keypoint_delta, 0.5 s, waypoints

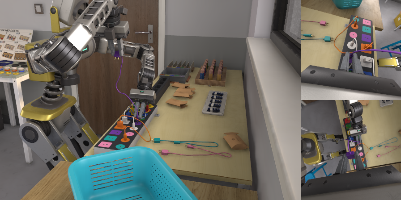R -128 214 1130, 9 94 33, 97 0 -26, 22. L -54 499 1174, -20 68 -71, -96 0 26, 11. Base. Camera 1320, 0 34 94, 100 0 0

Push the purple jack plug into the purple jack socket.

R500500500521500494479500506 L500509500511500498491500503 B500500500
